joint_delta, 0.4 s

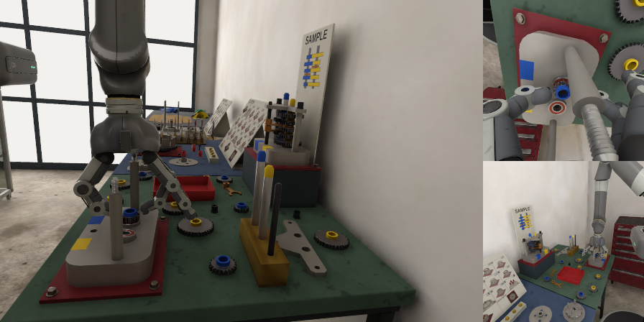R joints 19 39 -10 138 -17 -2 -7, 363 -194 63, 3 -12 -99, 100 -2 4, 34, tips 0 -30 158, 30 99 174, 0 27 160, -30 104 173. Torso joints 886. Base. Camera 356 -711 300, 37 89 -25, 93 -37 8

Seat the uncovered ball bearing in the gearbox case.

R644486577472500567496493t500505499i500525484m500497499r500520485
